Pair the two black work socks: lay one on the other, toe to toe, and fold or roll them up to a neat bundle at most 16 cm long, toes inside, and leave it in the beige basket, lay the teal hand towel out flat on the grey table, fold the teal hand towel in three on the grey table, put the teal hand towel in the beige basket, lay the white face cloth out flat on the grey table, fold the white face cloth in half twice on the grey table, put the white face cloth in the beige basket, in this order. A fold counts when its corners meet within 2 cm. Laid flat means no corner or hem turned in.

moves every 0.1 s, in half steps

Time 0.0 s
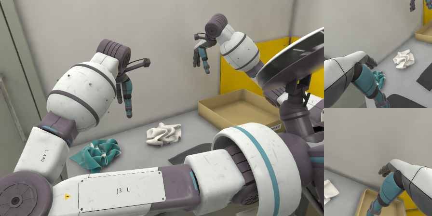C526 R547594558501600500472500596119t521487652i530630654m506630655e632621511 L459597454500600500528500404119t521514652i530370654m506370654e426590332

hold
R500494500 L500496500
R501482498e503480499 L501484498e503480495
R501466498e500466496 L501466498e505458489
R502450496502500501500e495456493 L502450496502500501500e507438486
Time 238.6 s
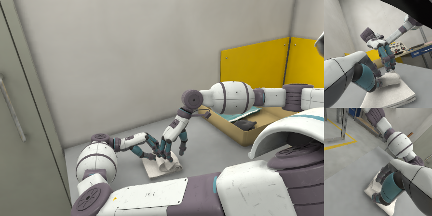C526 R502659458500600500416500446040t521528653i530588654m506588654e635611477 L482665464568573498430564468000t522456653i531436655m508438655e451625355

R551480532500512500500e557488510 L506498487515484514500
R564490538498514499500e572492508 L511496483520480519500
R564498538498516499500 L513498482522478519500
R553500533500514500500 L509496487519482516500
R538502523500510500500 L505498489514486512500
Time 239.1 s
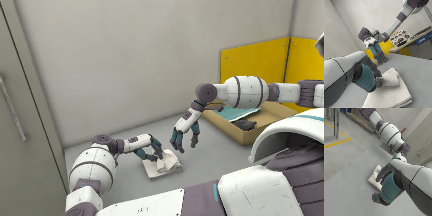C526 R517655466500600500410500456040t521528653i530588654m506588654e651609479 L484665461555581520426558466000t522456653i531436655m508438655e446622337

R518502513 L503500495
R505500504
hold
hold
R495502496497500505500t500501500
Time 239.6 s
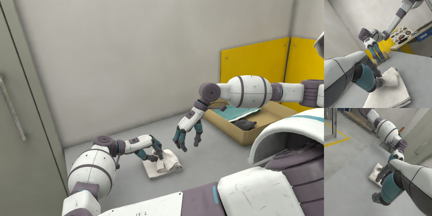C526 R519655468500600500409500458040t521528653i530588654m506588654e654609479 L484665461552582524426558465000t522456653i531436655m508438655e445622333

R489506490494500513500t500505500i500496500m500496500
R482510487489500522500i500495500m500495500
R477512484487500527500t500501500i499500500m500499500
R473512482485500531500t501506498i500497499m500498499
R472514480484500532500t500501500i500499500m500499500e519560474
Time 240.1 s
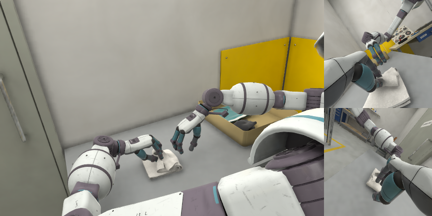C526 R514657464482598491411480459032t521532653i529585654m506585654e657620475 L484665461552582524426558466000t522456653i531436655m508438655e445622333

R472514480486500533500t500504499i500497500m500498500
R474514481487500531500t500507498i500495499m500497499
R477512484488500525500t500499500i500500501m500500501
R481510489490502520500i500501500m500501500
R489506495494502513500
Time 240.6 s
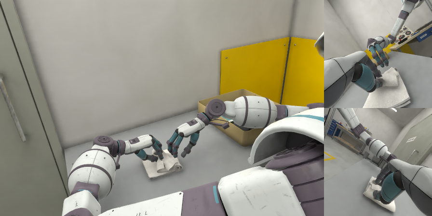C526 R507659459459589481419455462027t522536652i530582655m506583655e659634468 L484665461552582524426558466000t522456653i531437655m508438655e445622333

R497504496t500497501i500501500
hold
hold
hold
R496502498 L497500505495504496500
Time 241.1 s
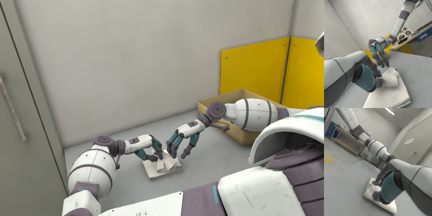C526 R506660459457588480420453463030t521532653i530583655m506584654e660635467 L484665461553582524426558466000t522456653i531436655m508438655e445622333

R494504495 L494502508489510490500
R490508493 L493502514484518483500
R490508493 L489502517478522481500
R488508492 L491502518478522481500
R491508491 L493502514483518485500
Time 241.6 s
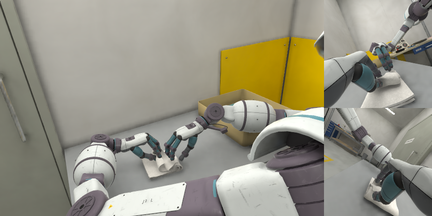C526 R504661457457588480420453463030t521532653i530583655m506584654e658636467 L482665463566575503430564468000t522456653i531436655m508438655e450625349

R493516492 L498502508489512490500
R496522494e497506496
R494520495
R489512495
R483504494
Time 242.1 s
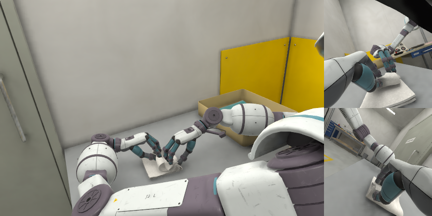C526 R502665456457588480420453463030t521533653i530583655m506584654e656638466 L483665464569573498431564468000t522456653i531436655m508438655e452626355

R483500494
R484494492
R484492492
R484490492
R487490494
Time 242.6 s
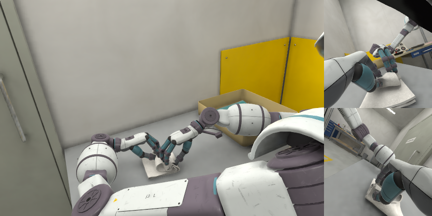C526 R498664454457588480420453463031t521532653i530583655m506584654e652638466 L482665464568573498430564468000t522456653i531436655m508438655e452625355

R493492496
R496496498
hold
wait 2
R511482505
R523464511501500498500 L501500498501498503500e494492495
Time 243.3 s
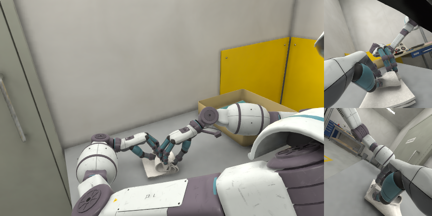C526 R497662454457588480420453463031t521532653i530583655m506584654e652637467 L482665464568573498431564468000t522456653i531436655m508438655e452626355

R548450526504502491500 L504494495505494509500e485486472
R567448535508504484500e549430535 L508488493509488518500
R582444542511506477500 L512486490513482524500
R587446545511506474500t500498500i500502500m500502500 L512482488516480526500
R586450547511506472500t500495500i500505500m500505500 L516480490515482528500
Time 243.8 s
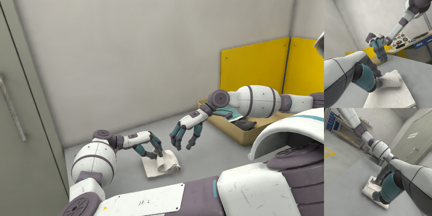C526 R514649463469594488413467464031t521532653i530584655m506584654e664621474 L484663463556582511425556465000t522456653i531437655m508438655e446621343

R586454547509506473500t500492500i500507500m500507500e550424520 L519474494513486529500
R584462548508506475500t500494500i500506500 L530458503503490530500
R582470547506506478500 L537444511494496530500e480442504
R580476546505506480500 L548438519489498532500
R580478546505508480500 L553440524486500533500
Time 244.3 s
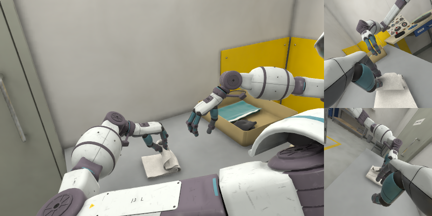C526 R534641473486599495407485467045t521525653i530591655m506591654e677606477 L490654463534593515416538461000t522456653i531437655m508438655e441609339

R578482545506508483500e551460496 L568454529484500532500
R575484543504508487500e550462493 L579470534484500532500
R567486540503506488500 L587490536486500529500
R561490534502506492500 L583508536487500527500
R547494527501504494500 L572528531489500523500
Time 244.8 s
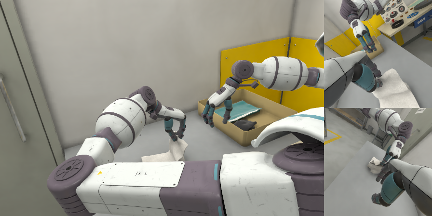C526 R555636485498600500404498474045t521525653i530591655m506591654e690599475 L509647471505600502409505458000t522456654i531437655m508438655e444601358

R537498520 L561538525493500519500e524496565
R527500513 L550542520495500515500e521498553
R522500511 L540536518496500513500
R513500504 L524522510
R505500503 L510508503
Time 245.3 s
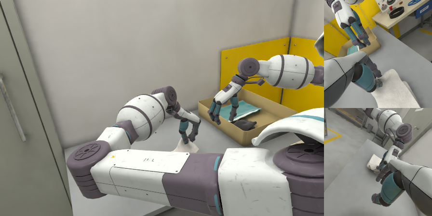C526 R562636488500600500403500475045t521525653i530591655m506591654e695598473 L520656476492600496409491458000t522456654i531437655m508438655e449600371

hold
hold
hold
hold
L502500501
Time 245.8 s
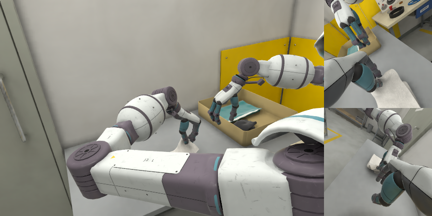C526 R562636488500600500403500474045t521525653i530591655m506591654e695598473 L520656476492600497410492458000t522456654i531437655m508438655e449601370

L502504501
L504518500502500496500
L508534502504500491500
L508544502505500489500
R500500500 L507540504505500489500t504465485
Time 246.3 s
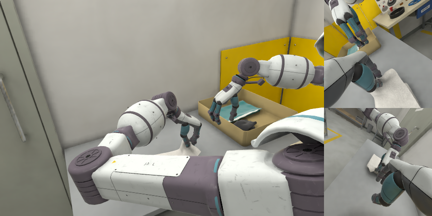C526 R562636488500600500403500474045t521525653i530591655m506591654e695598473 L522662477497600499409497458000t522456653i531437655m508438655e450605369

L504524500t502477491i498511494m499503496
Lt500497498i499492500m498488500
L500498500t500510500i499482501m499484500
Lt500514500i499480500m499485499
Lt500515501i499484499m500486500
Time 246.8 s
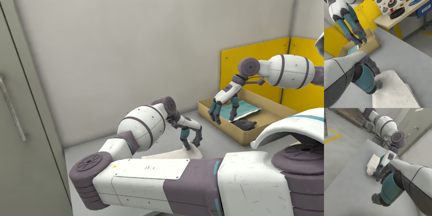C526 R563636488500600500403500474045t521525653i530591655m506591654e695598473 L523665477500600500409500458013t522459653i530425655m506425655e450608368

Lt500506500i500494499m500493500
Lt500501500i501500500
L500496500t500500501i500501500m500499500
L500478500t500504500i500497500m500496500
L498458499t500507500i500493500m500492500e495476502
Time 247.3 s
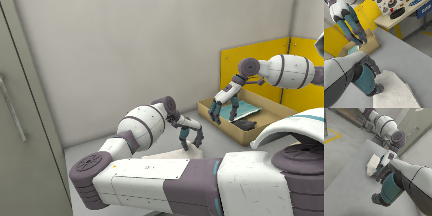C526 R562636488500600500403500474045t521525653i530591655m506591654e695598473 L523663477500600500409500458033t521469654i530415654m506415654e450607368

R503498499500502500500 L493442496t500510499i500490500m500490500e490468497
R504498500500506500500 L482442491501502498500t500511500i500489500m500489500e487470489
R512496499500514500500 L452458479501504498500t500512500i500489500m500489500
R518490500500520500500 L423480467500506496500t500512500i500489500m500489500
R522488500500524500500 L404498460500508496500t500509500i500491500m500492500
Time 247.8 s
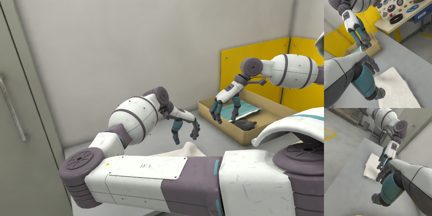C526 R565635488500600500401500483045t521525653i530591655m506591654e698597472 L514652473501600501408501460065t521485653i530399655m506399654e446601362

R523488498500526500500 L400504458500510496500i500495500m500495500e478498440
R523490498500528500500e536482486 L402504459502510496500e481494444
R524490501500526500500 L402504459502508496500e483494445
R524490501500526500500 L402506459500508496500e486496451
R523492498500526500500 L406508461499508497500e489496459
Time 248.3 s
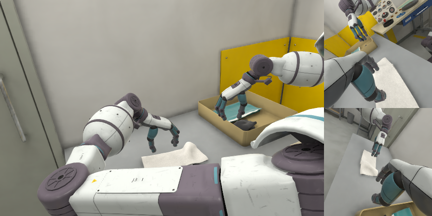C526 R571632488500600500400500506045t521525653i530591655m506591654e707593468 L489653463505600502406506468075t521490653i530394655m506394654e441601347

R519492498500522500500 L422504468499506497500e493496470
R513494500500514500500 L443502476498504499500e494496479
R508498502500508500500 L469502487498502499500
hold
R500498500
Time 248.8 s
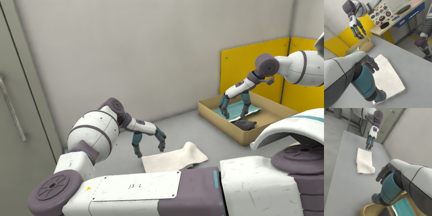C526 R574631488500600500402500518045t521525653i530591655m506591654e711592466 L476654457507600502405508471075t521490653i530394655m506394654e440601342

hold
hold
hold
L499520502
L499540502
L497562501500498500500
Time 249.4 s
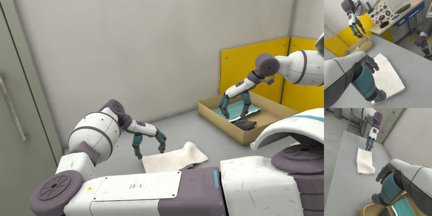C526 R574631488500600500402500518045t521525653i530591655m506591654e711592466 L477657458507600502405507471075t521490653i530394655m506394654e440602343

L496566500
L496564498e505520498
L500552500502498501500e503512499
L500538500
L501526498
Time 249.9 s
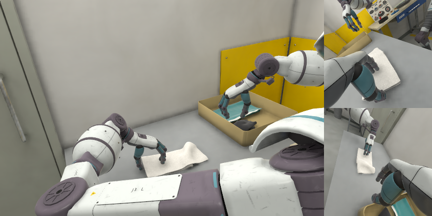C526 R574631488500600500402500518045t521525653i530591655m506591654e711592466 L476671458507600502405507469075t521490653i530394655m506394654e441607342

L500512500
hold
hold
hold
L502506501t500497500i500502500m500502500
L504506502t500494500i500505500m500505500
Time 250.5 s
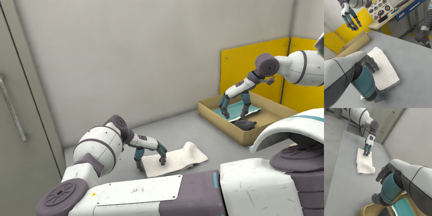C526 R574631488500600500402500518045t521525653i530591655m506591654e711592466 L476673458506600502405507469076t521490653i530394655m506394654e441607342

L505506503i500505500
L507506504i500505500m500505500
L508508502t500495500i500505500m500505500
L506508501t500495500i500505500m500505500
L506508501i500505500m500505500
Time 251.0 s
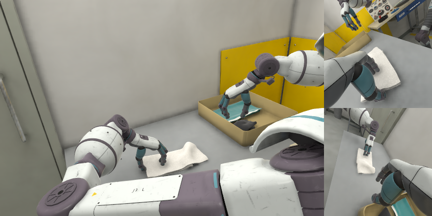C526 R574631488500600500402500518045t521525653i530591655m506591654e711592466 L478673458506600503405507469065t521487653i530401655m506401654e441608343

L507508504t500495500i500505500m500505500
L507508504t500495500i500505500m500505500
L507508504t500495500i500505500m500505500
L506508501t500494500i500505500m500505500
L506508501i500505500m500505500
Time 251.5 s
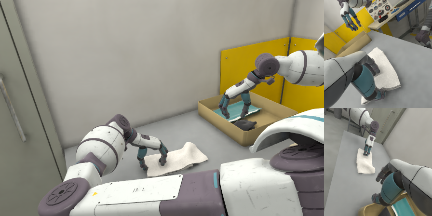C526 R574631488500600500402500518045t521525653i530591655m506591654e711592466 L479673459506600503405507469057t521485653i530407655m506407654e442608343

L505508503t501494500i500505500m500505500
L507508504t501494500i500505500m500505500
L507510504i500505500m500505500
L507510504t500494500i500505500m500504500
L506510501t500494500i500505500m500504500
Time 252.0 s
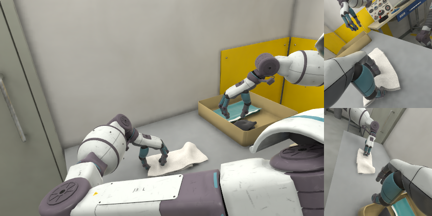C526 R574631488500600500402500518045t521525653i530591655m506591654e711592466 L481673459506600503405507469045t521481653i530414655m506415654e442608344

L506510501t500494500i500505500m500504500
L505510503t501494500i500505500m500504501
L505510503t501494500i500506500m500504501
L505510503t500493500i500506500m500504500
L506510501t500494500i500506500m500505500
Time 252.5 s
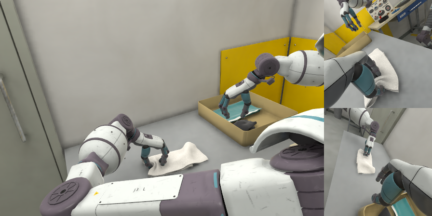C526 R574631488500600500402500518045t521525653i530591655m506591654e711592466 L482673460507600503405507469032t521474653i530421655m506421654e442609344

L506512501t500494500i500506500m500505500
L505512503t500494500i500506500
L505512503t500493500i500507500m500504501
L504512502t500493500i500507500m500504501
L504512502t500493500i500507500m500504501
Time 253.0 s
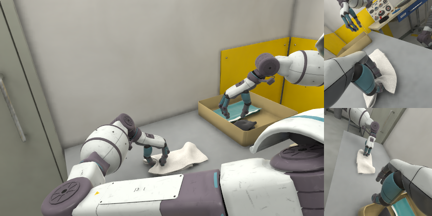C526 R574631488500600500402500518045t521525653i530591655m506591654e711592466 L484673460507600503405508469018t521467654i530429655m506428654e442609345

L504514502t500493499i500502499m500505500
L504514500t500492499m499505500
L504514500t500492499m499505500
Lt500497499i500501500m499500500
L500510500t501485496i500510497m501503498
